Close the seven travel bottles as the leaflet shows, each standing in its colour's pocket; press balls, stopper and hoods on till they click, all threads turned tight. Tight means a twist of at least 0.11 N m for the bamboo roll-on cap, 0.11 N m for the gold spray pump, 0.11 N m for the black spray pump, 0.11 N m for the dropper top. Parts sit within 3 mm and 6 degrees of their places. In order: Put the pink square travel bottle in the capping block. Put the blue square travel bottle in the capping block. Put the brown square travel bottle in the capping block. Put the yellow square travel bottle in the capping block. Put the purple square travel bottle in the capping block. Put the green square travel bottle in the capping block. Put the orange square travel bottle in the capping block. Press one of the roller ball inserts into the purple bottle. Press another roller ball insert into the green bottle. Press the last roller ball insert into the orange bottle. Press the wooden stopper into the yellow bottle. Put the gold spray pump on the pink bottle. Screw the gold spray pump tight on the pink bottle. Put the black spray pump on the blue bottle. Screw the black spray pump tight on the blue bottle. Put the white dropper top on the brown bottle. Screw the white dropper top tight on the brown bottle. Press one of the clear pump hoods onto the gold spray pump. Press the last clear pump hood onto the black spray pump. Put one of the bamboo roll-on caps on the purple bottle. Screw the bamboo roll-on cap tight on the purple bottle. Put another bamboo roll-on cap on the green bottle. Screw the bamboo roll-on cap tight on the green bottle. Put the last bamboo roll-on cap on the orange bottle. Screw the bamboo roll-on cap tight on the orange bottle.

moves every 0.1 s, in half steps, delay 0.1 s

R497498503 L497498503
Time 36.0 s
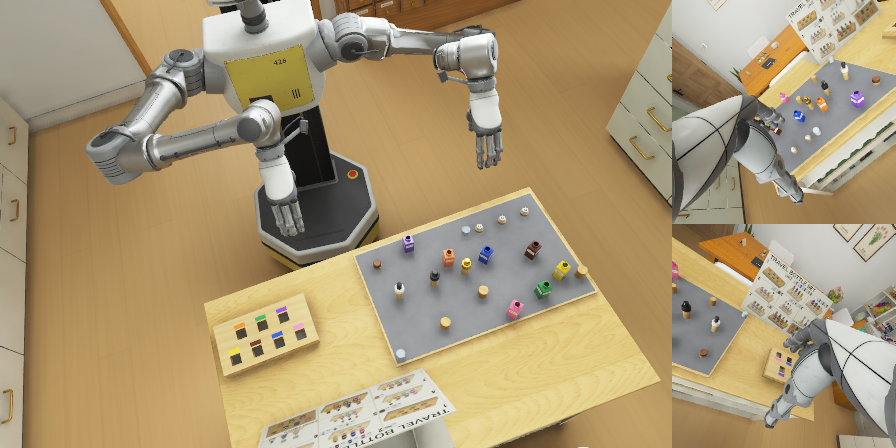C559 R438742399500600500517500401104t509490633i525612635m507613635r489613631e347696413 L553754445500600500483500599104t509510633i525388635m506387635r489387631e565756539

R499496501 L497494503
R499490501e501494499 L499488501e500490497
R497480503e501482499 L499478501e500480497
R496470501e501472499 L497468503e499470499
R496460501e501464499 L497460503e500462500
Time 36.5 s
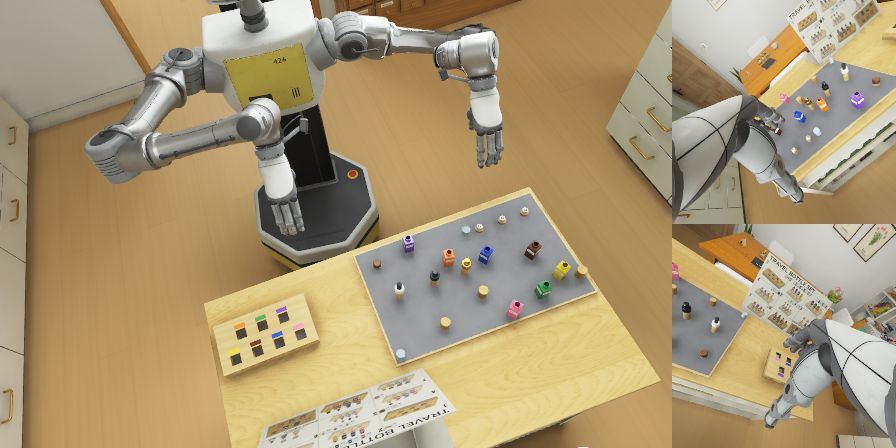C559 R439740399500600500517500401104t509490633i525612635m507613635r489613631e347694413 L553752445500600500483500599104t509510633i525388635m506387635r489387631e565754539

R499452501e503456500 L497452503e501454499
R497446503e503454500 L499446501e503450494
R497444503e503454500 L499444501e503448494
R497446503e503454500 L497446500e502448496
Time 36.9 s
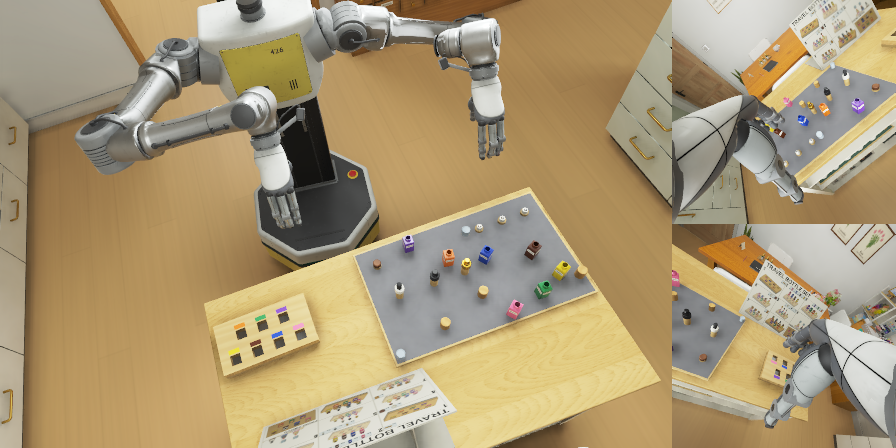C559 R438731399500600500517500401104t509490633i525612635m507613635r489613631e347685413 L553743445500600500483500599104t509510633i525388635m506387635r489387631e566745539

R499452501e503456500 L496450501e501452499
R499458501e501460499 L497456503e500458500
R497458503e501460499 L497456503e499460499
R497454503e501456499 L497454503e500456497
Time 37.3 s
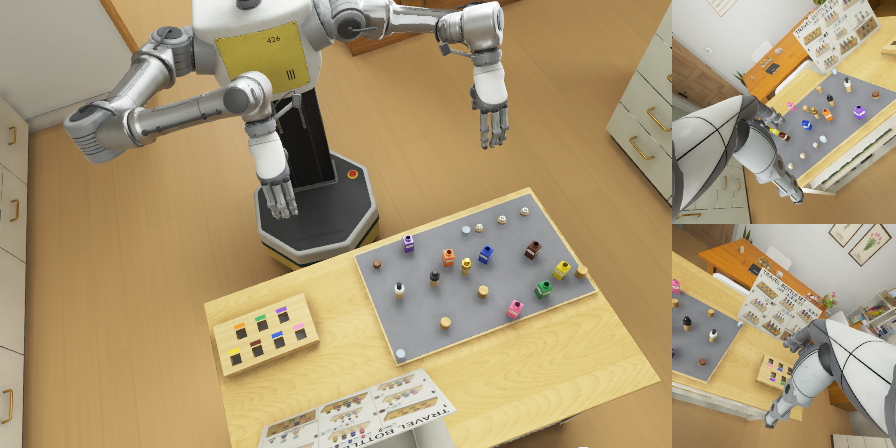C559 R439721399500600500517500401104t509490633i525612635m507613635r489613631e347676413 L553733445500600500483500599104t509510633i525388635m506387635r489387631e566735539

R497452503e503456500 L497452503e500454497
R497454503e501458499 L497454503e501456499
R497454503e501458499 L499452501e500454497
R497452500e501456499 L499452501e500452497
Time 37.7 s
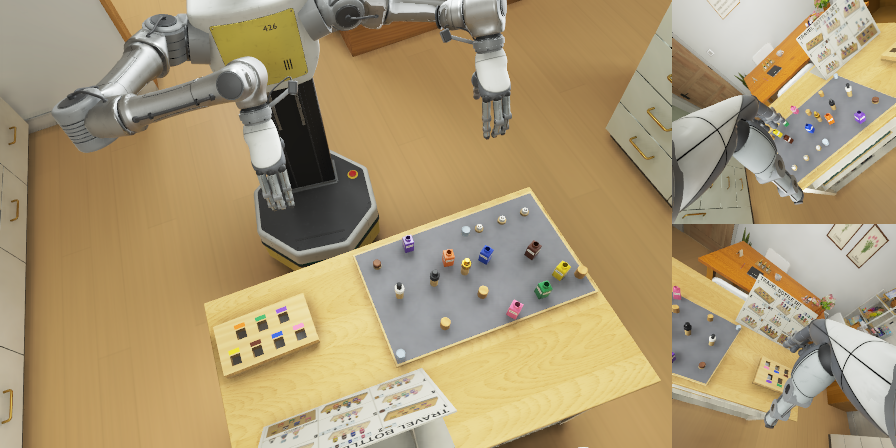C559 R438712399500600500517500401104t509490633i525612635m507613635r489613631e347666413 L553724445500600500483500599104t509510633i525388635m506387635r489387631e566726539

R497452500e501456499 L497450503e501452499
R497456503e501458499 L497456503e501456499
R497454503e503460500 L497454503e500456497
R497456503e501462499 L497458503e500460497
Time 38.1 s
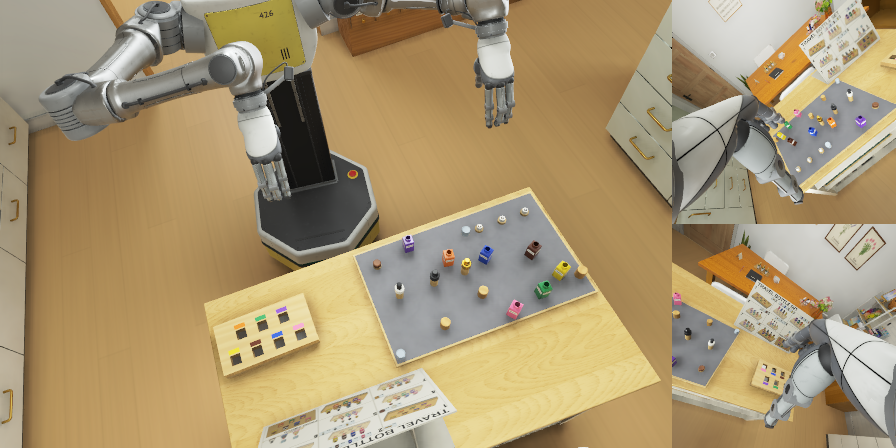C559 R438703399500600500517500401104t509490633i525612635m507613635r489613631e347657413 L553715445500600500483500599104t509510633i525388635m506387635r489387631e566716539

R497458503e501462499 L497456503e500458497
R497458503e501460499 L496456501e500458497
R497454503e501458499 L497454500e500454497
R497452503e503456500 L497452503e500454497
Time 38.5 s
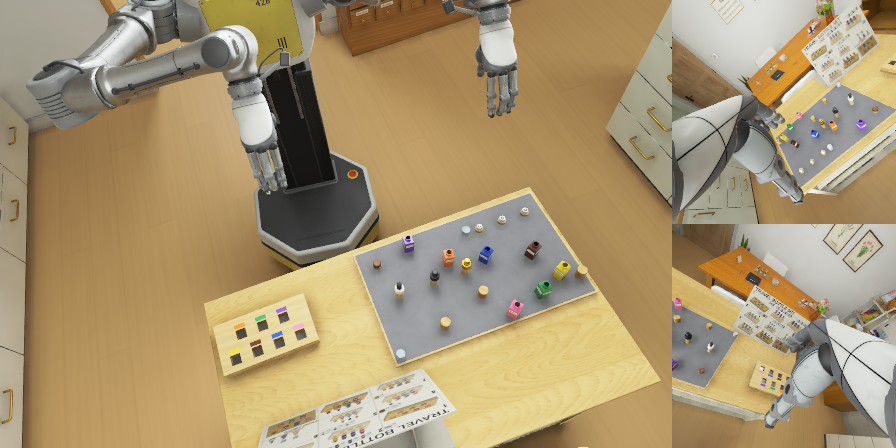C559 R438694399500600500517500401104t509490633i525612635m507613635r489613631e347648413 L553706445500600500483500599104t509510633i525388635m506387635r489387631e566708539

R497456503e503460500 L497454503e501456499
R499460501e501464499 L497458503e500460497
R497460500e501464499 L499460501e499460499
R496460501e501462499 L497460503e499460499
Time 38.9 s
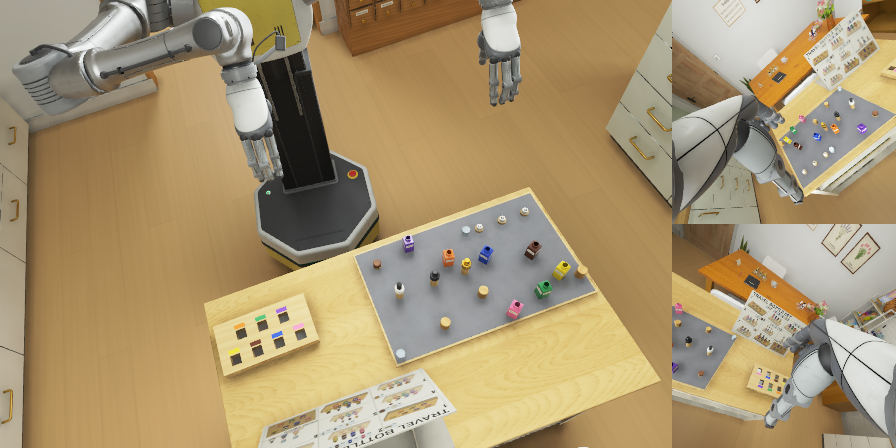C559 R439685399500600500517500401104t509490633i525612635m507613635r489613631e347639413 L553697445500600500483500599104t509510633i525388635m506387635r489387631e566699539

R497466503e501464499 L497466503e499464501
R497476503e503474497 L497474503e497474500
R497486503 L497484503e499484499
hold
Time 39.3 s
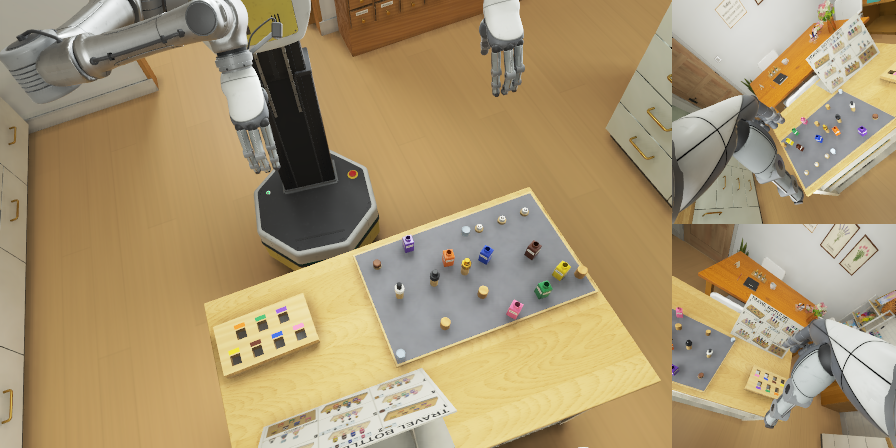C559 R439679399500600500517500401104t509490633i525612635m507613635r489613631e347632413 L553691445500600500483500599104t509510633i525388635m506387635r489387631e565692539

hold
hold
hold
hold
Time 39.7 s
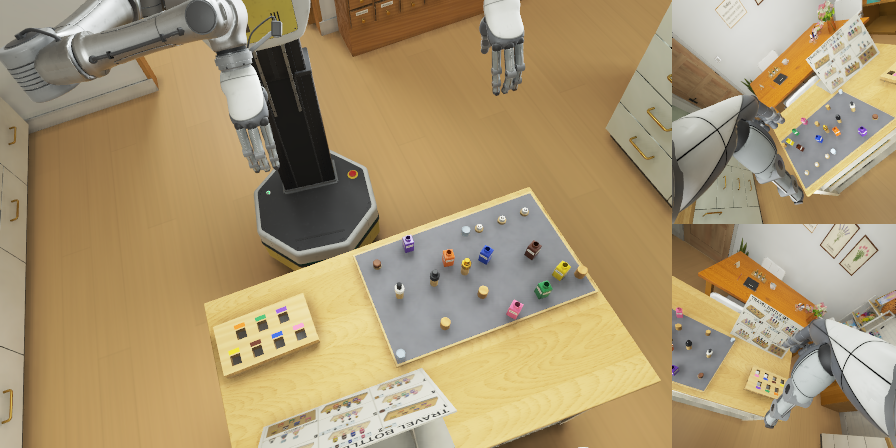C559 R439678399500600500517500401104t509490633i525612635m507613635r489613631e347631413 L553690445500600500483500599104t509510633i525388635m506387635r489387631e565691540

B502499499
B508496498
B517492495
B528487492
B537482489
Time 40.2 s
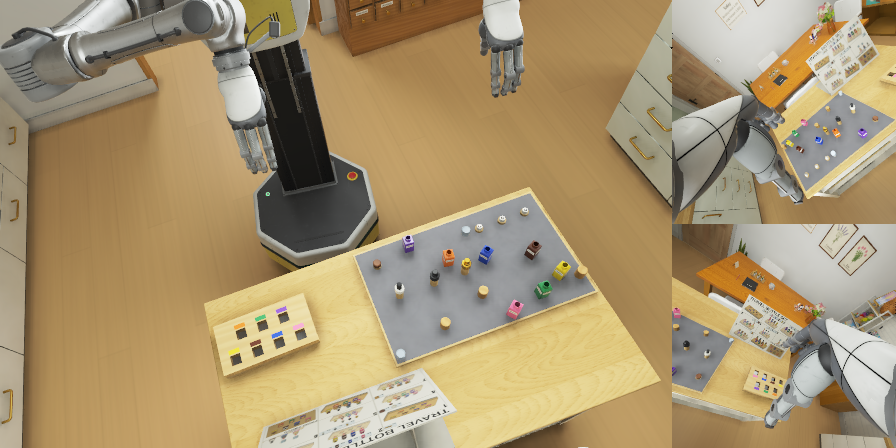C559 R437677397500600500517500401104t509490633i525612635m507613635r489613631e345631410 L552690442500600500484500599104t509510633i525388635m506387635r489387631e564691535

B544478487
B549476485
B552474484
B553474484
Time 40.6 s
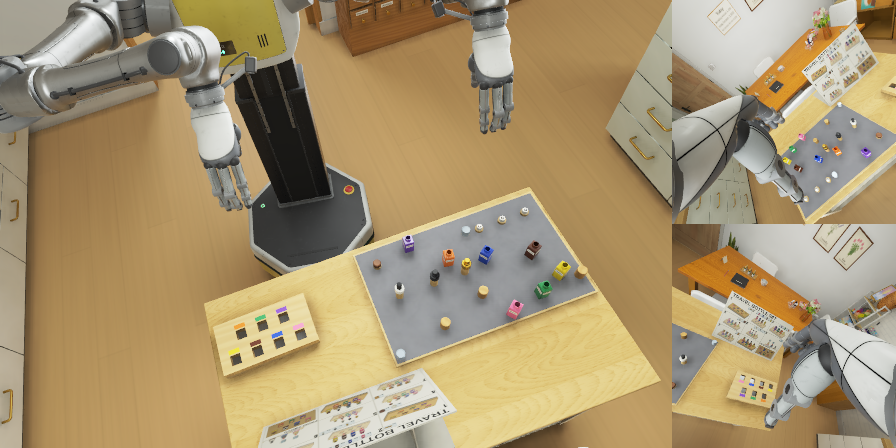C559 R426678375500600500513500401104t509490633i525612635m507613635r489613631e335632394 L542690417500600500487500599104t509510633i525388635m506387635r489387631e559691510

B553474484
B550476485
B545478486
B539481488
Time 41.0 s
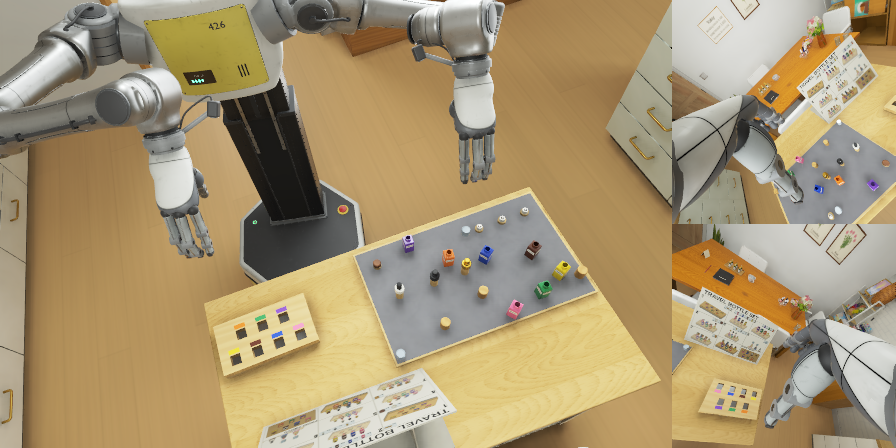C559 R412678352500600500508500400104t509490633i525612635m507613635r489613631e322631375 L530690388500600500492500600104t509510633i525388635m506387635r489387631e551691482

B531485491
B521490494
B510495497
hold
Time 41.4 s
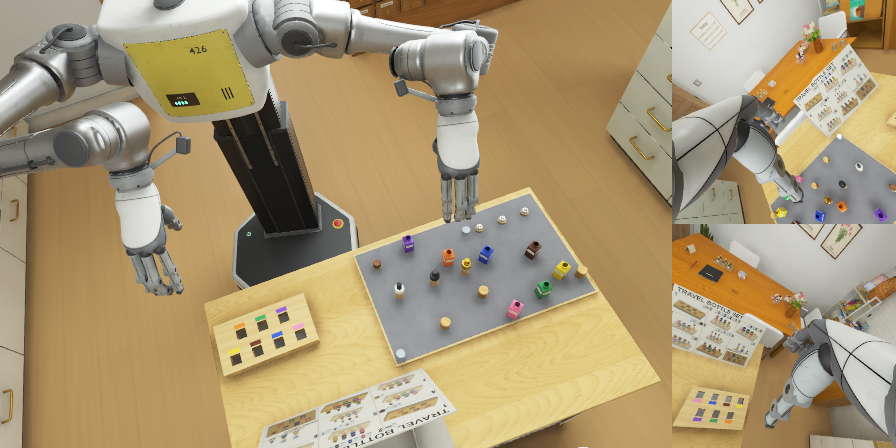C559 R402678338500600501506501400104t509490633i525612635m507613635r489613631e314631363 L521690370500600501495499600104t509510633i525388635m506387635r489387631e545692464

hold
hold
hold
hold
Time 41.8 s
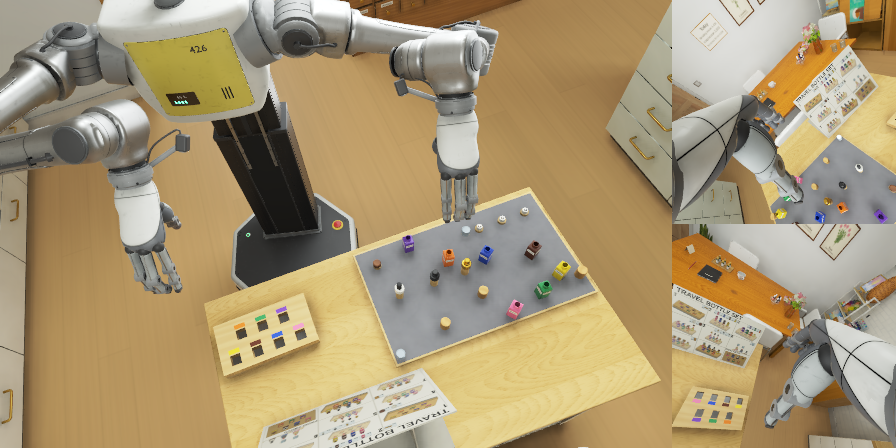C559 R403678339500600500506500400104t509490633i525612635m507613635r489613631e313631362 L522690371500600500495500600104t509510633i525388635m506387635r489387631e544691463

hold
hold
hold
hold
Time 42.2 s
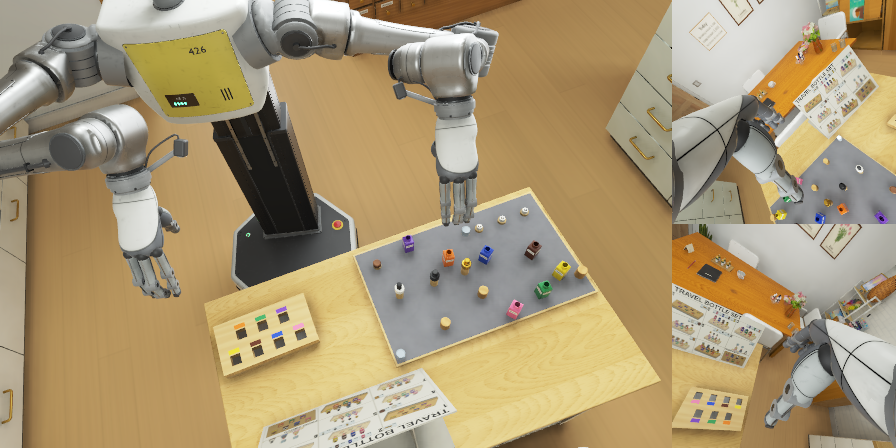C559 R402678337500600500505500400104t509490633i525612635m507613635r489613631e313631362 L521690370500600500495500600104t509510633i525388635m506387635r489387631e544691463

hold
hold
Li498500500m499510500r500504501
Li495500500m499537491r499525499
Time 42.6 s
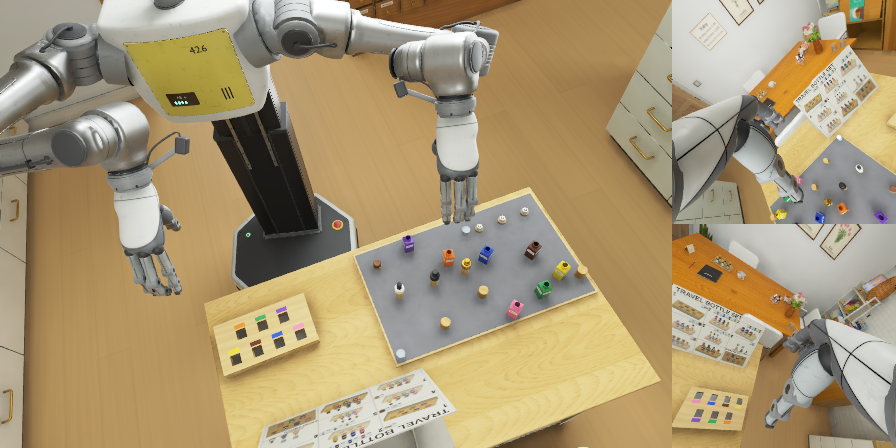C559 R402678338500600500506500400104t509490633i525612635m507613635r489613631e313631362 L522690370500600500495500600104t509510633i525388635m506387635r489387631e544691463

Li493500500m499558467r499561478
Li494500500m501548451r501561450
Li498500500r502534446
Li498499500m501505484r501508466
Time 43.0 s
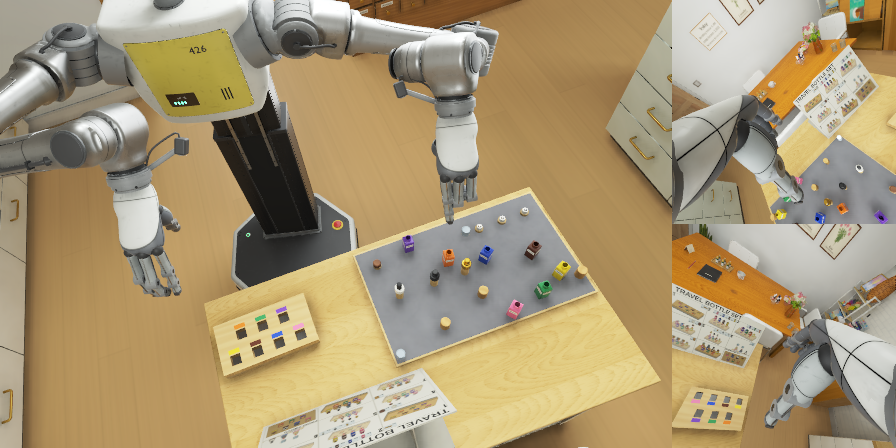C559 R402678338500600500505500400104t509490633i525612635m507613635r489613631e313631362 L521690370500600500495500600076t509510633i518388635m505447601r488449606e544691463

Lm501502493r500500489
Lm500501495r500500496
L499500501t501496501i500502501
L500504500t501492501i500505501
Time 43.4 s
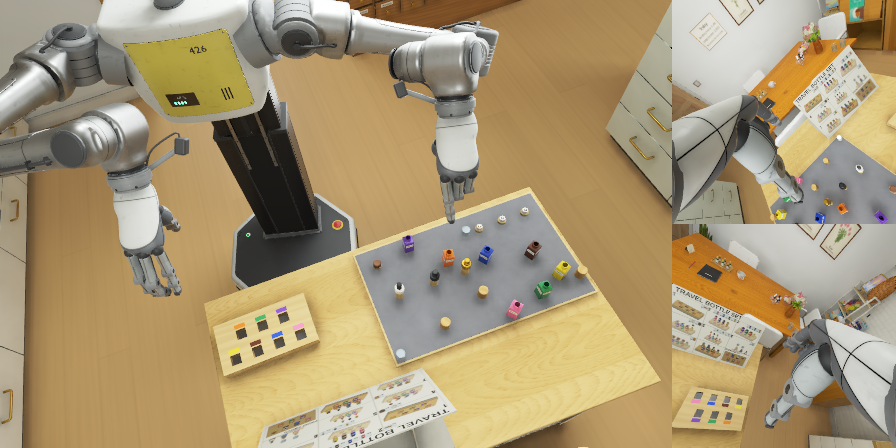C559 R402678338500600500506500400104t509490633i525612635m507613635r489613631e313631362 L521690370500600500495500600073t509510633i516389635m507453582r489457572e544691463

L504512499500498500500t502490501i500508501
L510526493500496500500t502490500i500509500
L519542488500492500500t502491500i500510500
L526558481500490500500t502491500i500510500
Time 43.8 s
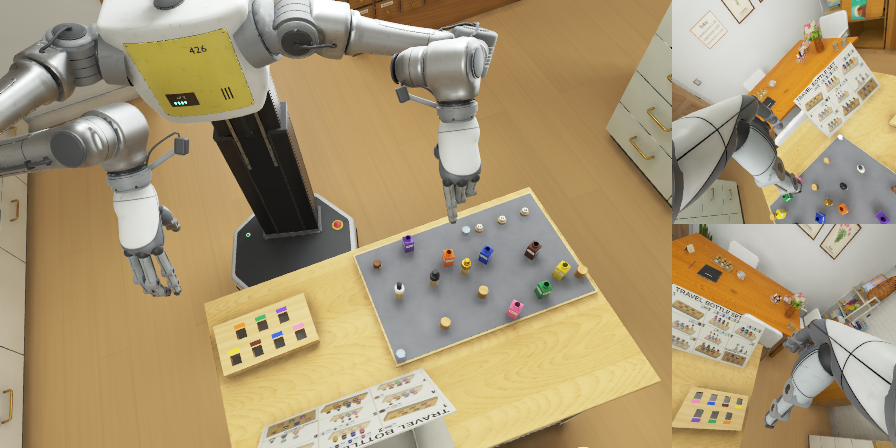C559 R402678338500600500506500400104t509490633i525612635m507613635r489613631e313631362 L523693369500600500493500600057t511499634i516398636m506453581r489457571e544693463

L533570477499488499500t502491500i500510500
L540584473499486499500t502490500i500510500
L546594470499484499500t502491500i500510500
L548600469499482499500t502491500i500510500
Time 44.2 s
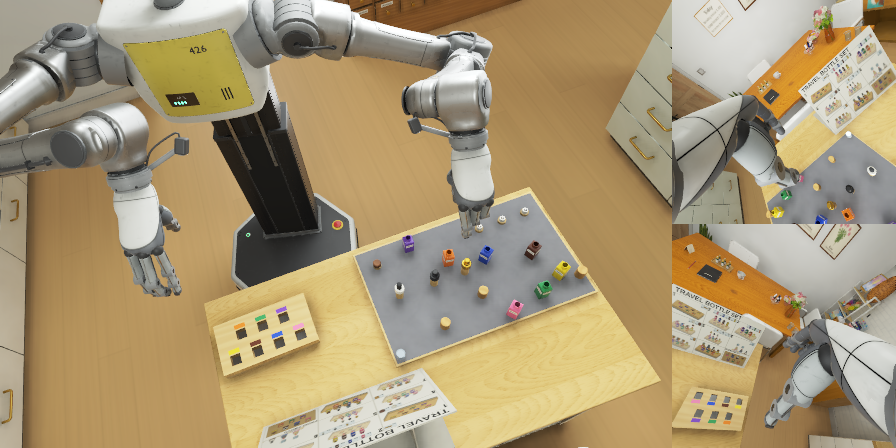C559 R402678338500600500506500400104t509490633i525612635m507613635r489613631e313631362 L530707364500600501485499599038t512487634i516412636m506453581r489457571e542700465

L549600470499482499500t501492500i500505500
L550600472499482499500t500502500i500503500
L552600473499480499500t500492498i501515497m500500498r500500499
L550600475497478497500t500500499i500503500m500499500r501500500
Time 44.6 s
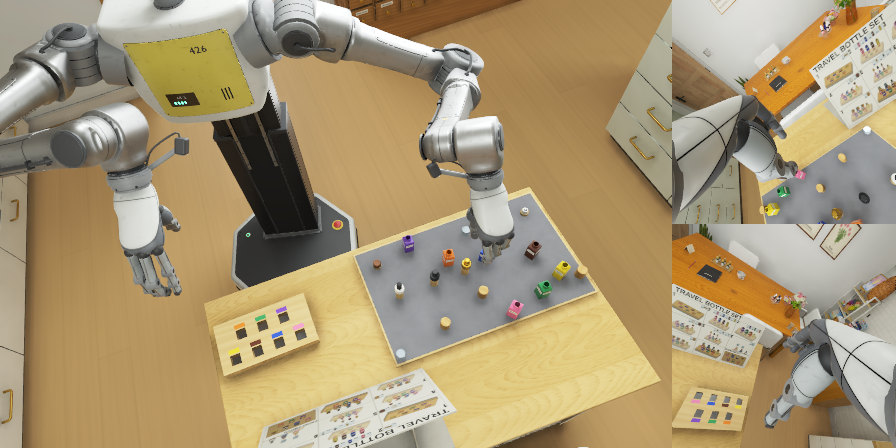C559 R402678338500600500506500400104t509490633i525612635m507613635r489613631e313631362 L541728357499600501473499596025t514478634i517420636m506453581r489457571e537709464

L552598476497476497500t500499500i500501500r500500501
L553598478497474497500t500501501i499494501r500500501
L554600482499472499500
L554600485500470497500
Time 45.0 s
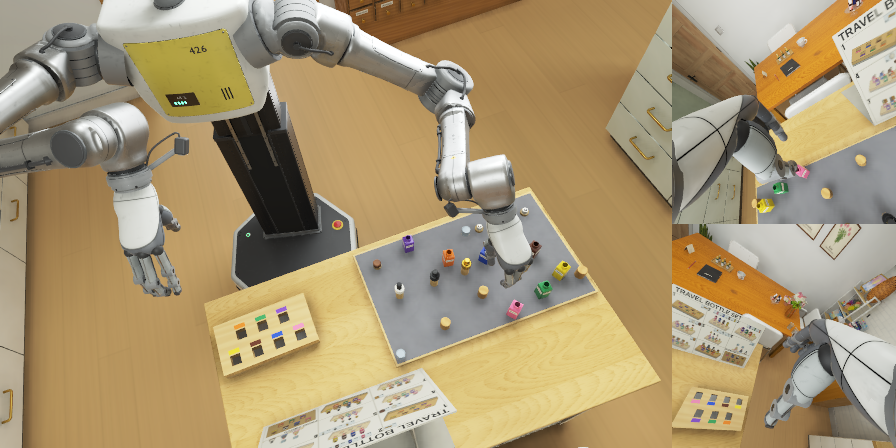C559 R402678338500600500506500400104t509490633i525612635m507613635r489613631e313631362 L552749352499600501457499591022t514477634i517424635m507453580r489457571e532718461

L553600489500466497500
L548596496497462497500
L542590504497462497500
L534574512499464496500
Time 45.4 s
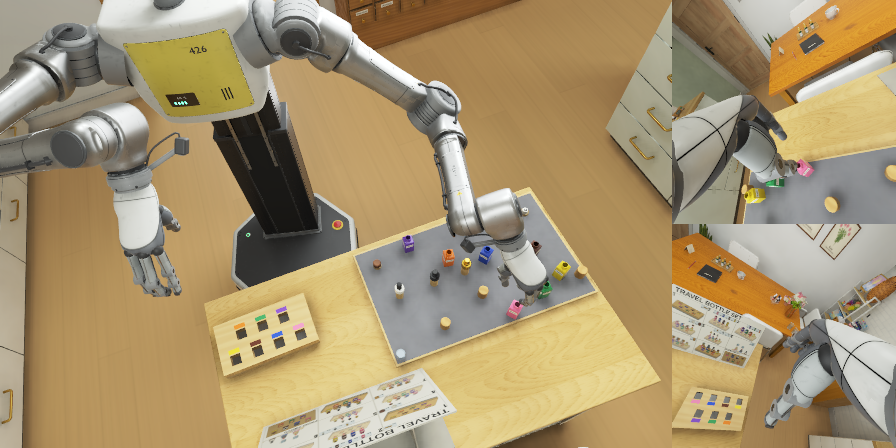C559 R402678338500600500506500400104t509490633i525612635m507613635r489613631e313631363 L563770349499600501438498578022t514476634i516423636m507452580r489457571e524727454

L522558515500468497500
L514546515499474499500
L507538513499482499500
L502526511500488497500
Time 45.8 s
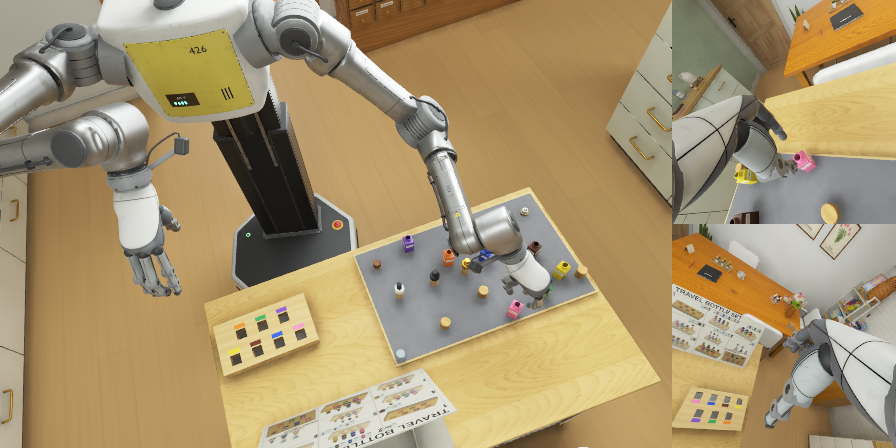C559 R402678338500600500506500400104t509490633i525612635m507613635r489613631e313631363 L569784351499600501422499563022t514476634i516423636m507452580r489457571e517734450

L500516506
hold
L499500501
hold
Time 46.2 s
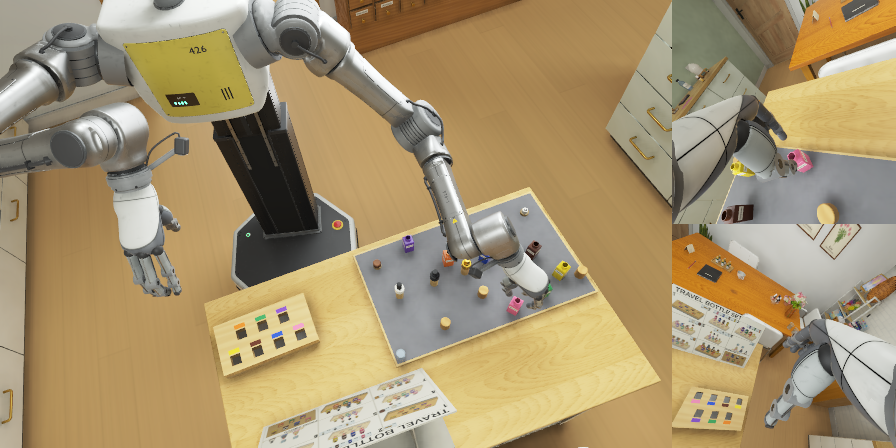C559 R402678338500600500506500400104t509490633i525612635m507613635r489613631e313631362 L570788353500600501419499558022t514476634i516423636m507452580r489457571e515736450

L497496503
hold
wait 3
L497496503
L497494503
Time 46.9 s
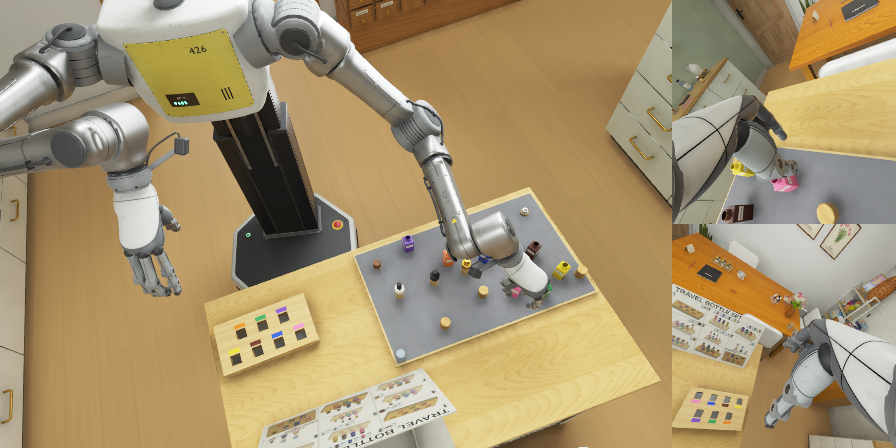C559 R402678338500600500506500400104t509490633i525612635m507613635r489613631e313631362 L570788353500600501419500558022t514476634i516423636m507452580r489457571e515736450

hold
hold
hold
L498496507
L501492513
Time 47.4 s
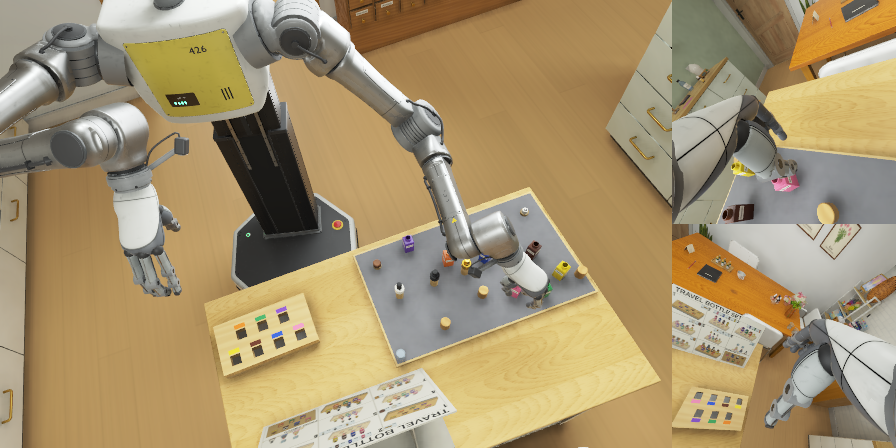C559 R402678338500600500506500400104t509490633i525612635m507613635r489613631e313631362 L570788353500600501419500558022t514476634i516423636m507452580r489457571e515736450

L504488524
L506484533500498500500
L508482547
L511484556500498500500
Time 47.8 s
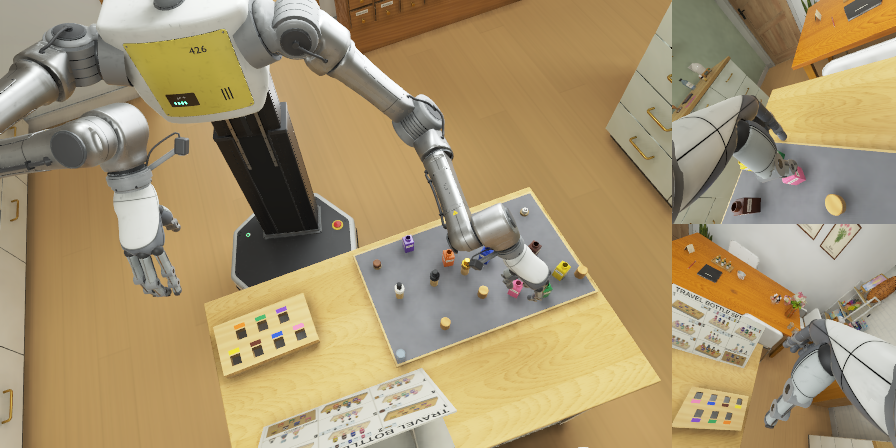C559 R402678338500600500506500400104t509490633i525612635m507613635r489613631e313631362 L571786358500600501418500558022t514476634i516423636m507452580r489457571e516735454

L510500548
L505516531
L502518514
L500514506500498500500
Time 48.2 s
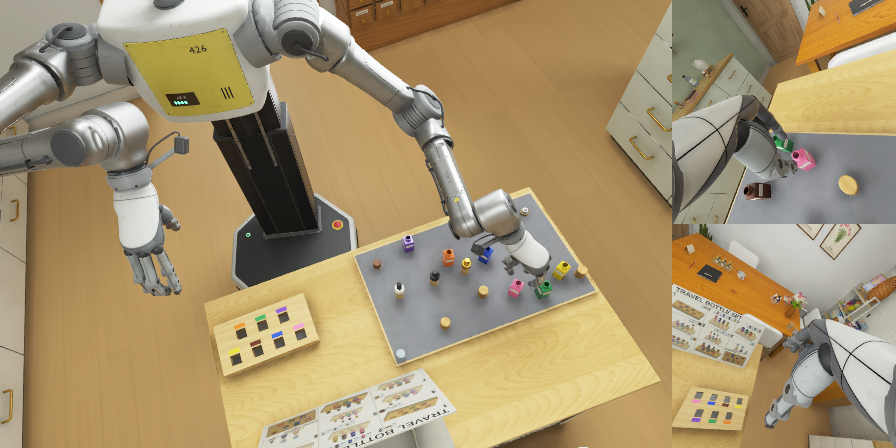C559 R402678338500600500506500400104t509490633i525612635m507613635r489613631e313631363 L573787366500600501418500557022t514476634i516423636m507452580r489457571e517736462

hold
hold
hold
L498506504
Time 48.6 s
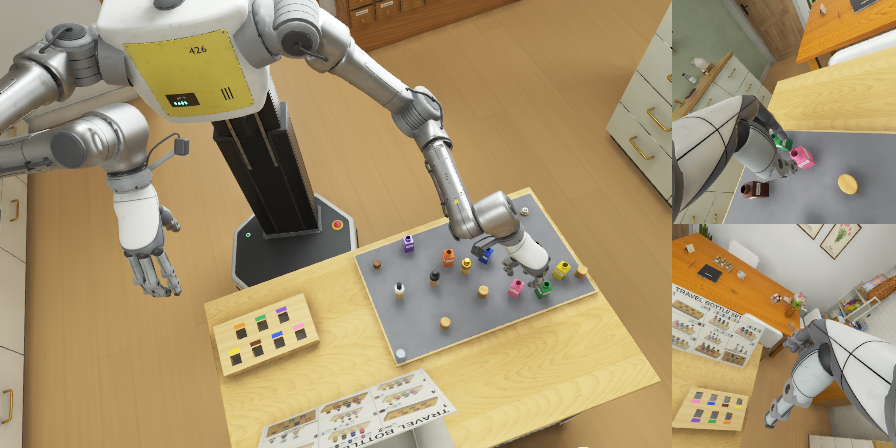C559 R402678338500600500506500400104t509490633i525612635m507613635r489613631e313631362 L573789366500600500418500557022t514476634i516423636m507452580r489457571e516736462

L497518503
L499530501
L497536500
L497536503
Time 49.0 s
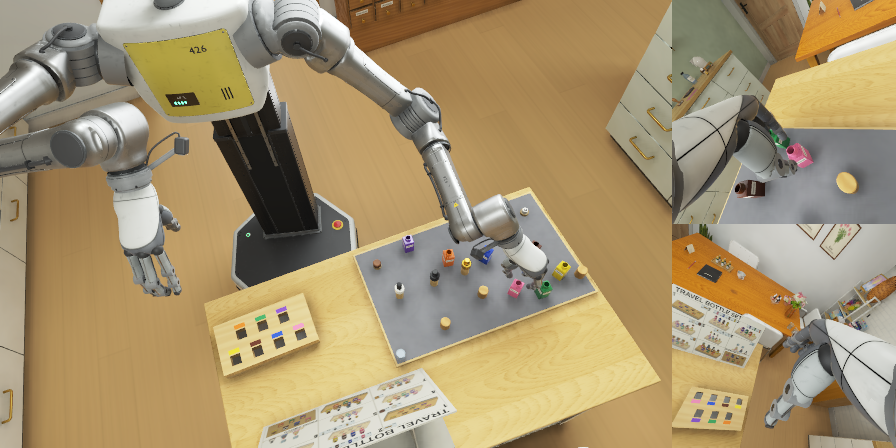C559 R402678338500600500506500400104t509490633i525612635m507613635r489613631e313631362 L573793366500600501418499557022t514476634i516423636m507452580r489457571e515737461

L497530503
L499518501
L499510501
hold
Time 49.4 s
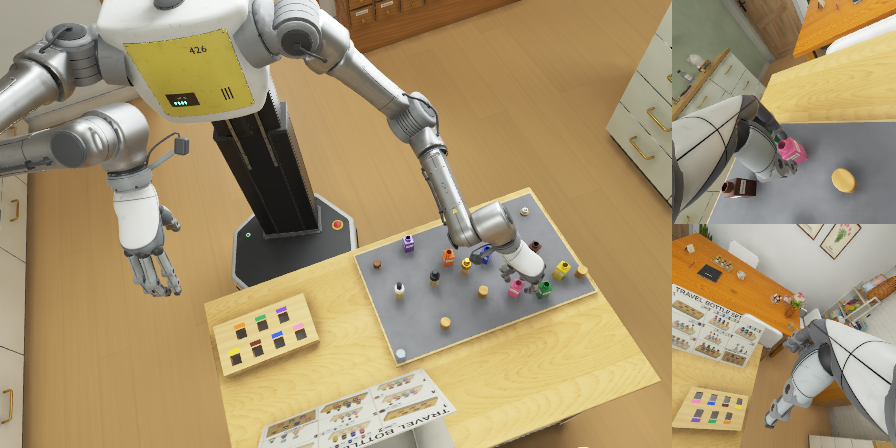C559 R402678338500600500506500400104t509490633i525612635m507613635r489613631e313631362 L573799366500600501418500557022t514476634i516423636m507452580r489457571e513739460

hold
hold
L496498501t501496500i500504500
L494500500t501494500i500506500
Li500506500
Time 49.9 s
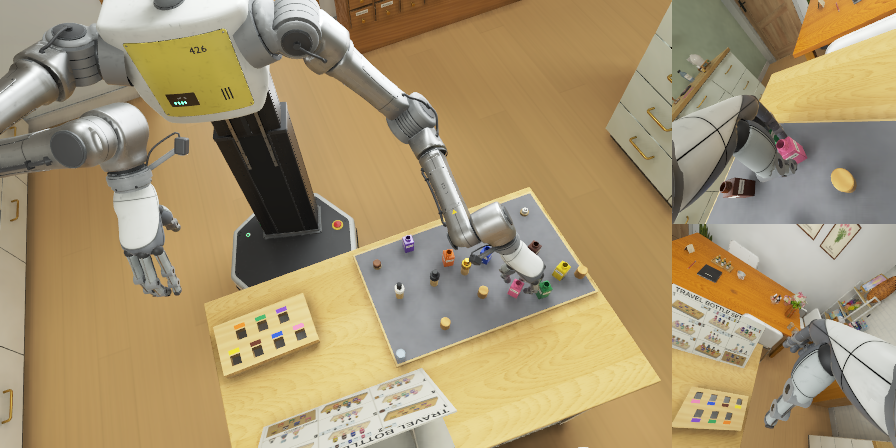C559 R402678338500600500506500400104t509490633i525612635m507613635r489613631e313631362 L573800366500600500418500557019t515474634i517425636m507453580r489457571e513739460

Lt501496500i500506500
Lt501496500i500506500
Li500502499
Lt500497499i500505498m500500499
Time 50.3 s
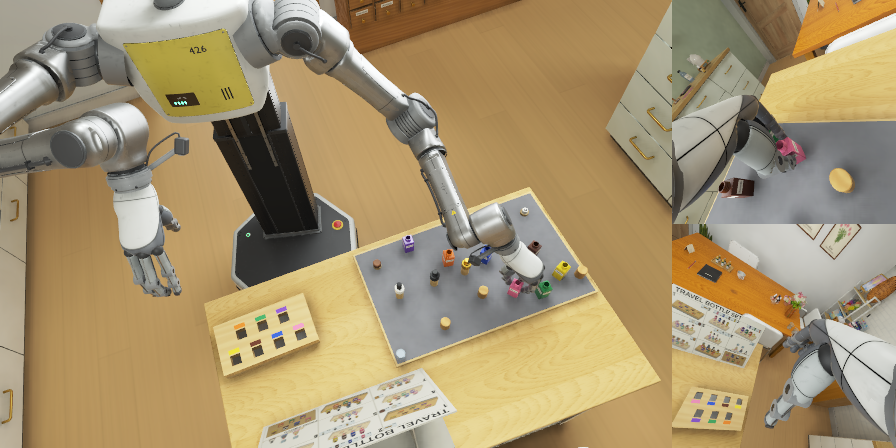C559 R402678338500600500506500400104t509490633i525612635m507613635r489613631e313631362 L573800366500600500418500557012t515469634i516430636m507453580r489457571e512739459

Lt500492498i501510497m500500497r500500497
Lt501487496i502515496
L499496501t501486496m500500497r500500497
L499490501t501485496i502514496m500500497r500500497
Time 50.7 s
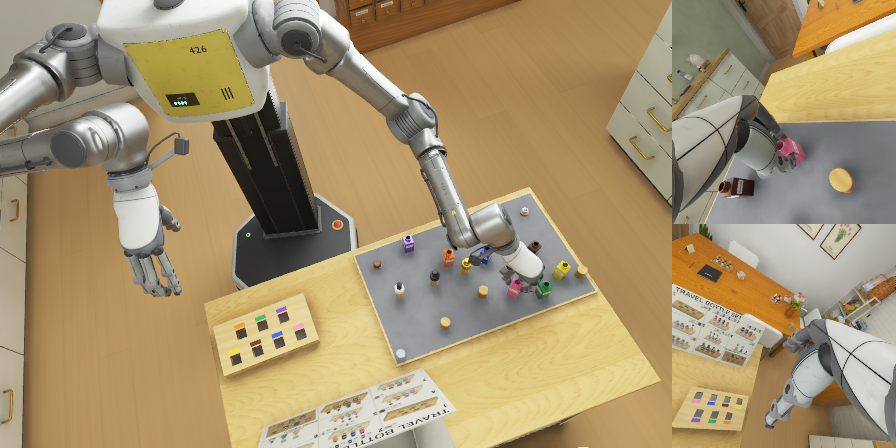C559 R402678338500600500506500400104t509490633i525612635m507613635r489613631e313631362 L573800366500600501418500557011t515469634i516432635m507452578r489457569e512739459

L499480501t501486496m500500497r500500497
L493468501500504500500t501486496m500500497r500500497
L483456499500508500500t501486496m500500497r500499497
L463452496500516500500t501486496m500500497r500499497e516486520
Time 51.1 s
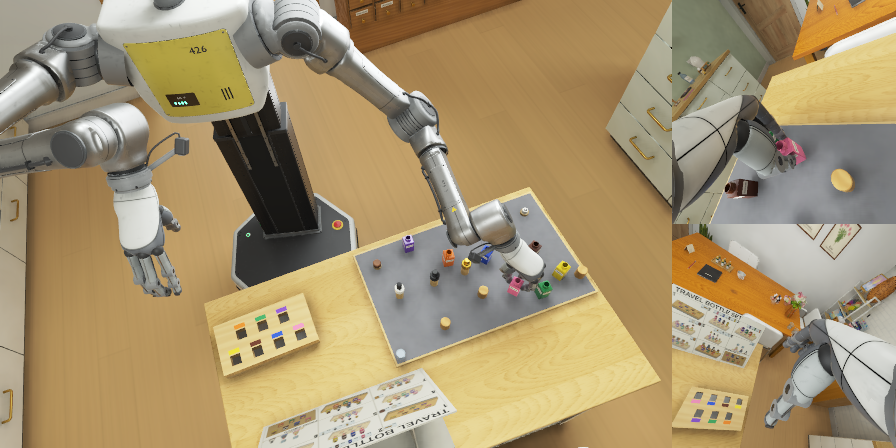C559 R402678338500600500506500400104t509490633i525612635m507613635r489613631e313631362 L572796366500600500419500558011t515469634i516432635m507452574r489456565e513739460

L444456493500524500500t501486496m500500497r500499497e515488525
L424468489500532500500t501486496m500500497e511490526
L414478487499538501500t500486496m500500497r500499498
L409488484500542503500t500486496m500500497
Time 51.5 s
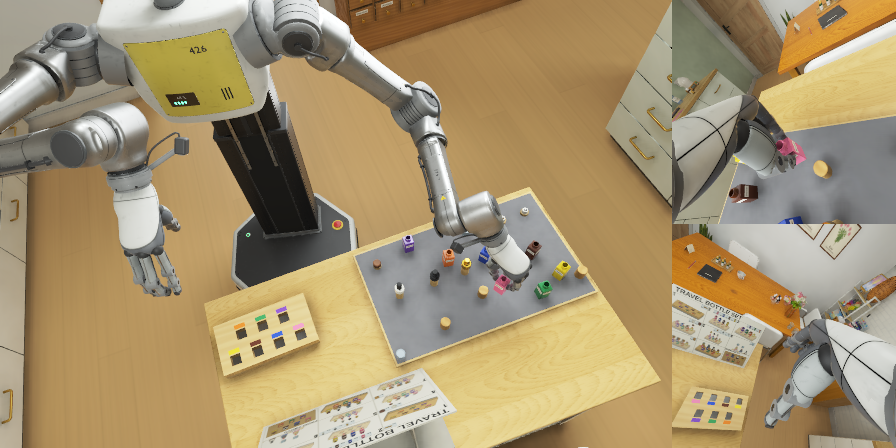C559 R402678338500600500506500400104t509490633i525612635m507613635r489613631e313631362 L560789364501600500430500572011t515469634i516432635m507452570r489455561e516737466

L407494486501542501500t500486496r500498499
L409496484501540501500t500486496
L409496484499540501500t500486496
L409494484499542501500t500486496
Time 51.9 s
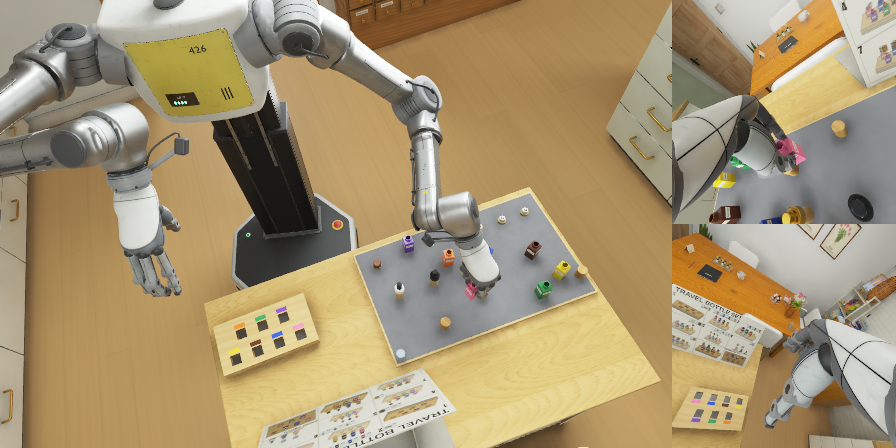C559 R402678338500600500506500400104t509490633i525612635m507613635r489613631e313631362 L541788360501600501454500589011t515469634i516432635m507452568r489453560e516735470

L407496486500542503500t500486496
L407496486500542503500t500486496
L407496486500540503500t500486496
L407494486499540501500t500486496
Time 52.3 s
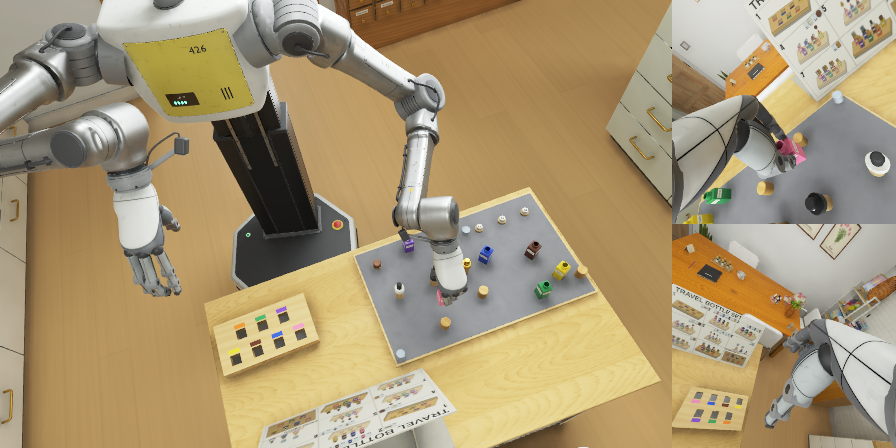C559 R402678338500600500506500400104t509490633i525612635m507613635r489613631e313631362 L523787357501600500482500598011t515469634i516432635m507452568r489453560e518734470

L409496484499542501500t500486496
L409496484501542501500t500486496
L409496484501540501500t500486496
L407496486500540503500t500486496
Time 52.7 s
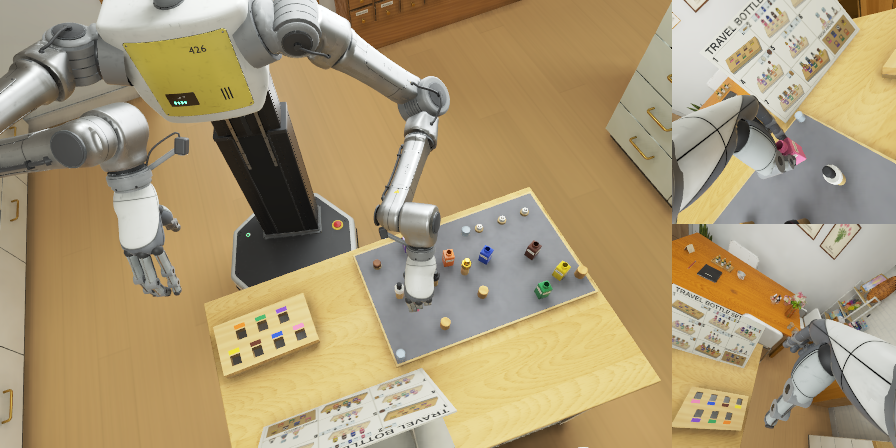C559 R402678338500600500505500400104t509490633i525612635m507613635r489613631e313631362 L504787354501600501510499599011t515469634i516432635m507452568r489453560e520732466

L407496486499542501500t500486496
L409494484499542501500t500486496
L409494484500542503500t500486496
L409494484501540501500t500486496
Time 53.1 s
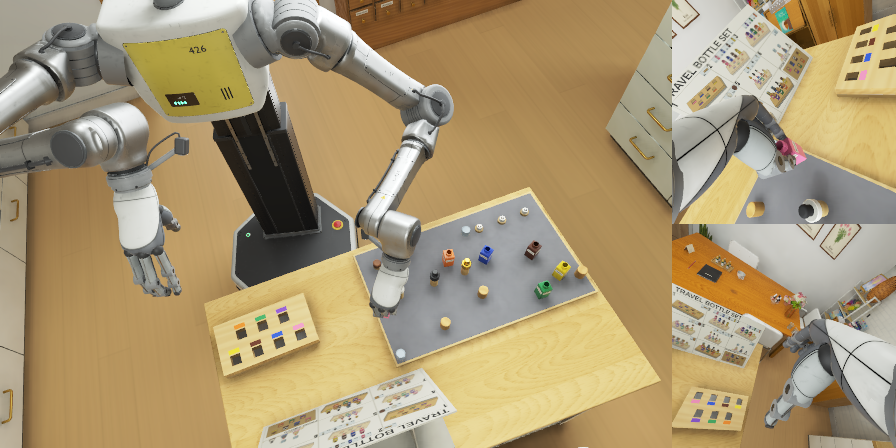C559 R402678338500600500505500400104t509490633i525612635m507613635r489613631e313631362 L486787351501600500539500592011t515469634i516432635m507452568r489453560e522730458

L406494484500540500500t500486496
L406496484499542501500t500486496
L407496486500542503500t500486496
L409494484501540501500t500486496
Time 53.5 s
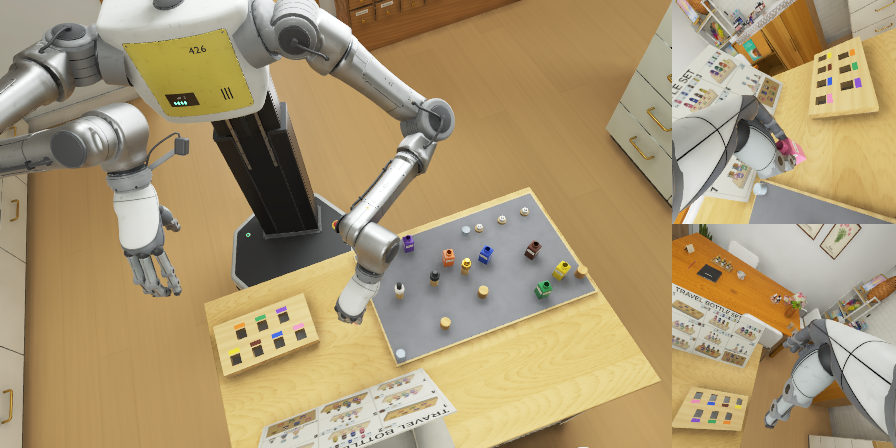C559 R402678338500600500505500400104t509490633i525612635m507613635r489613631e313631362 L467786347501600500564500577011t515469634i516432635m507452568r489453560e521729447

L409494484501540501500t500486496
L409496484499542501500t500486496
L410500486499540501500t500486496
L417504488500536500500t500486496
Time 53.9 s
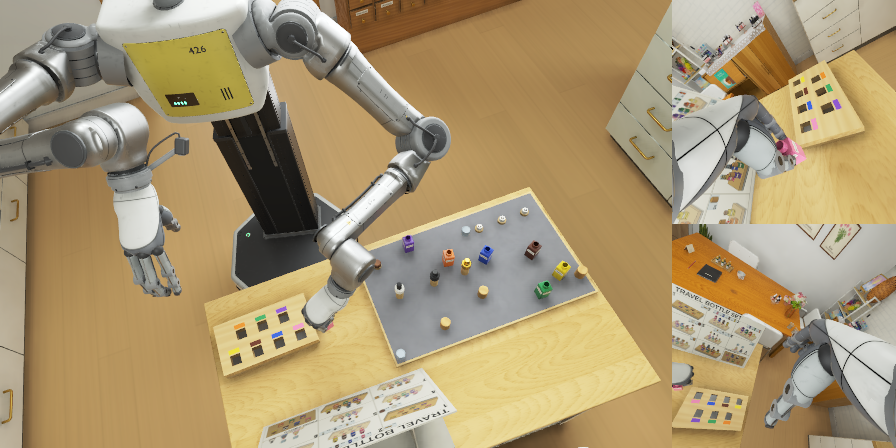C559 R402678338500600500505500400104t509490633i525612635m507613635r489613631e313631362 L448786344501600500583500555011t515469634i516432635m507452568r489453560e517728432

L427508489501532501500t500486496
L442514491501524501500t500486496
L458518493500518500500t500486496
L475518499500512500500t500486496
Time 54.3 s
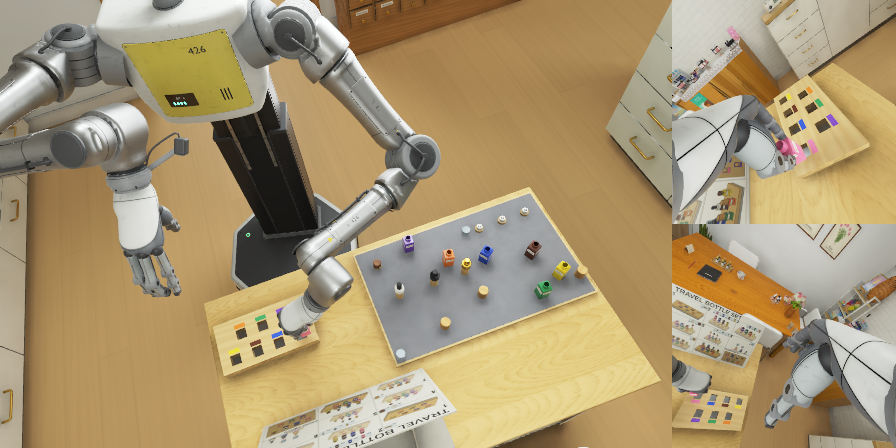C559 R402678338500600500505500400104t509490633i525612635m507613635r489613631e313631362 L435789342500600500593499537011t515469634i516432635m507452568r489453560e510728420

L489512500t500486496
L494506503t499486496
Lt499486496
Lt499486496
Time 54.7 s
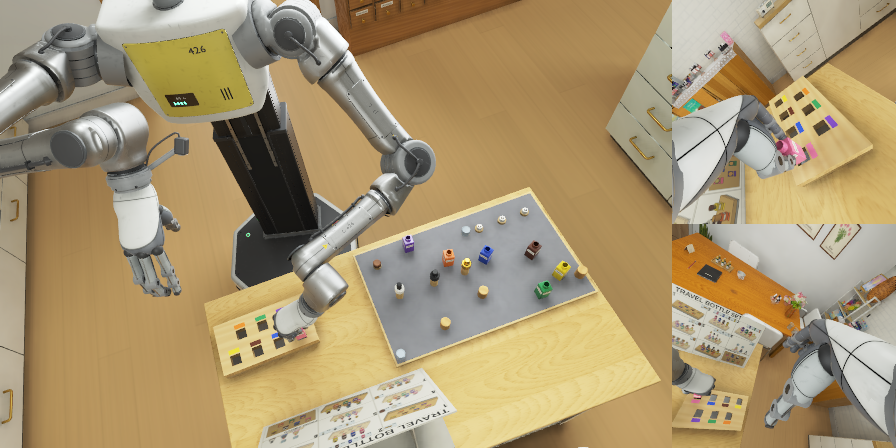C559 R402678338500600500506500400104t509490633i525612635m507613635r489613631e313631362 L432792341500600500594500534011t515469634i516432635m507452568r489453560e507729418

Lt499486496
Lt499486496
Lt499486496
Lt499486496
L498500504t499486496
L497504506t499486496
L497508506t499486496
L497508503t499486496
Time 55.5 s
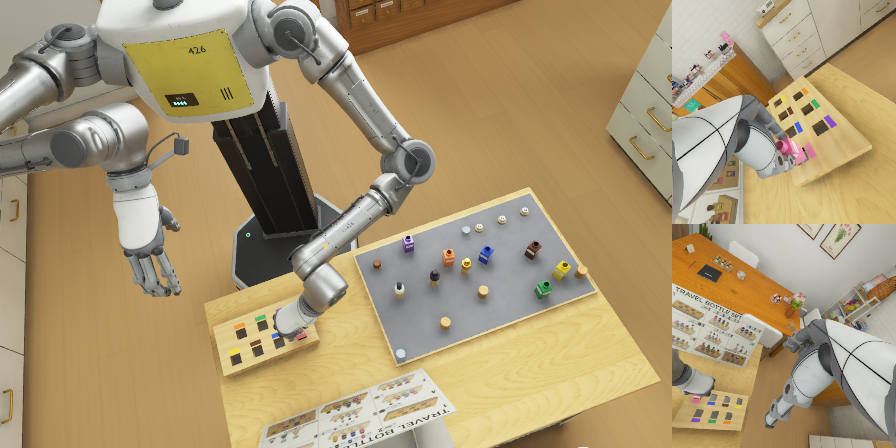C559 R402678338500600500506500400104t509490633i525612635m507613635r489613631e313631362 L432793342500600500594500534011t515469634i516432635m507452568r489453560e507730418

L499508501t499486496
L499508501t499486496
L500510503t499486496
L499510501t499486496
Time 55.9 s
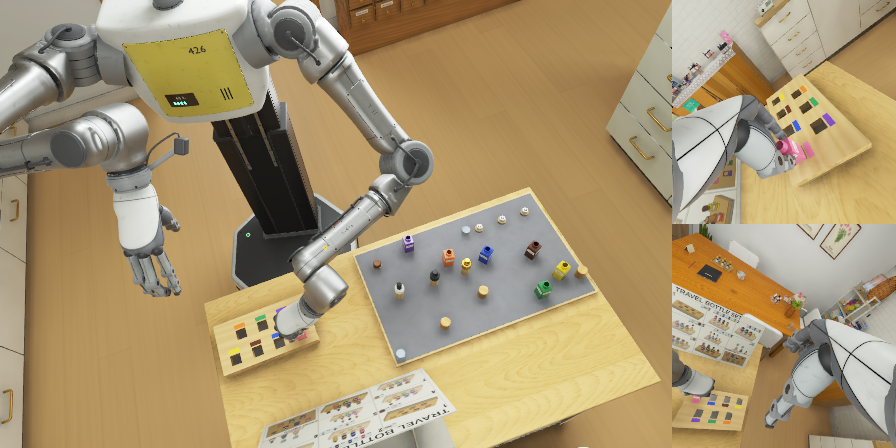C559 R402678338500600500506500400104t509490633i525612635m507613635r489613631e313631362 L432795342500600500594500534011t515469634i516432635m507452568r489453560e506730418

L499510501t499486496
L499508501t499486496
L498508504t499486496
L498508504t499486496
